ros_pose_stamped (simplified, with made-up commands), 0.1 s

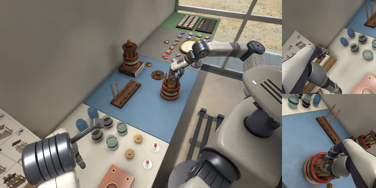R 485 -180 180, -2 -2 -100, 78 63 -3, 5, tips 15 34 125, 25 54 126, 7 54 126, -9 41 64, -21 40 57. L 411 471 329, 0 0 -100, -100 0 0, 96, tips 15 12 123, 21 -106 124, 4 -106 125, -13 -107 122, -28 -104 102. Base. Camera 122 426 792, 51 -44 -74, -68 -73 -3
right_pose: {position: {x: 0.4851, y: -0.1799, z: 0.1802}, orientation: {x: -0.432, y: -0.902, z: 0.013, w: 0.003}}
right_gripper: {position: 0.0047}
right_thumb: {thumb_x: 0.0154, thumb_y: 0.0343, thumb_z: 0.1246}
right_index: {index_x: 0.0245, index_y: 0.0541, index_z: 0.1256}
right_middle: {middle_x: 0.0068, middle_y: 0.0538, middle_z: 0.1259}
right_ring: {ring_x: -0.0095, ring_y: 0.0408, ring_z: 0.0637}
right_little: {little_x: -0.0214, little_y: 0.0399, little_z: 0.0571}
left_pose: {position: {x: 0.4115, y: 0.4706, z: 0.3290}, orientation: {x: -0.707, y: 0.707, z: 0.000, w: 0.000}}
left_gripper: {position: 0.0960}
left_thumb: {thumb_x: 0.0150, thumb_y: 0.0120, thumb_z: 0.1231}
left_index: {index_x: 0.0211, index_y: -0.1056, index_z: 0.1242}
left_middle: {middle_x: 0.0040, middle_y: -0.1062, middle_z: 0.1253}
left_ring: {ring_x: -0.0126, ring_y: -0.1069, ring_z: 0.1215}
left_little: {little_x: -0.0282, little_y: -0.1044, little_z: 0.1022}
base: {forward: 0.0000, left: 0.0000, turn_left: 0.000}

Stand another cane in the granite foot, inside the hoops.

right_pose: {position: {x: 0.4851, y: -0.1799, z: 0.1722}, orientation: {x: -0.432, y: -0.902, z: 0.012, w: 0.002}}
right_gripper: {position: 0.0000}
right_thumb: {thumb_x: 0.0159, thumb_y: 0.0383, thumb_z: 0.1236}
right_index: {index_x: 0.0231, index_y: 0.0512, index_z: 0.1249}
right_middle: {middle_x: 0.0066, middle_y: 0.0517, middle_z: 0.1250}
right_ring: {ring_x: -0.0095, ring_y: 0.0409, ring_z: 0.0638}
right_little: {little_x: -0.0212, little_y: 0.0399, little_z: 0.0571}
left_pose: {position: {x: 0.4111, y: 0.4707, z: 0.3294}, orientation: {x: -0.707, y: 0.707, z: 0.000, w: 0.000}}
base: {forward: 0.0000, left: 0.0001, turn_left: 0.000}
